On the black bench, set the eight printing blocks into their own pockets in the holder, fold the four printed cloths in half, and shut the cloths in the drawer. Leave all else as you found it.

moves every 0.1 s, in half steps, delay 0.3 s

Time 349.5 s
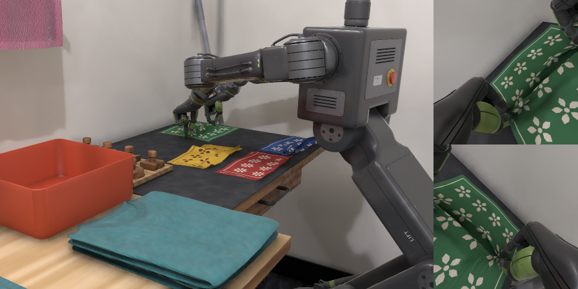C516 R497602707497600502406496533000t515538624i517552625m506545563r490543556l478542551e594544676 L475602663498600501577502436000t513462625i516447626m507455563r490457556l478458551e491537571

R505482495 L500482496
R507480493 L500482496
R507480493 L502480496
R507480493 L504480497
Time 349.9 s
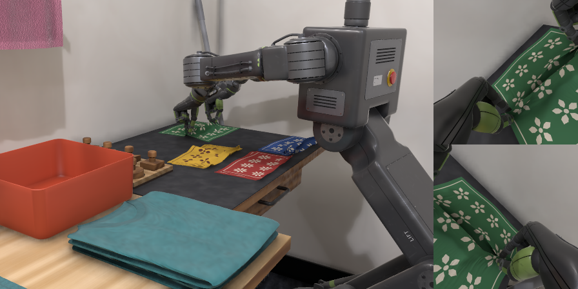C516 R498600707497600502406496533000t515538624i517552625m506545563r490543556l478542551e595543677 L475599663498600501577503436000t513462625i516447626m507455563r490457556l478458551e490535571

R505486495 L502488496
hold
hold
hold
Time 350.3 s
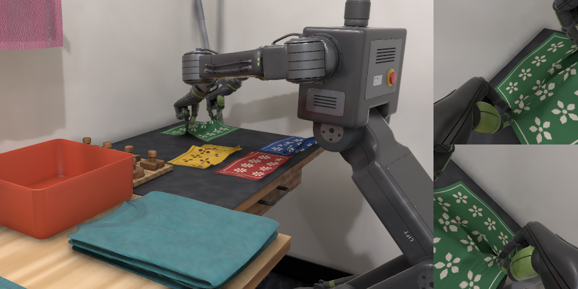C516 R499596706497600502406496533000t515538624i517552625m506545563r490543556l478542551e598541678 L476595663498600501577503436000t513462625i516447626m507455563r490457556l478458551e489533570

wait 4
R503490494 L502490496
R505482493 L505482495
R509474491 L507474491
R513470490 L511472489
R516466488 L516470488
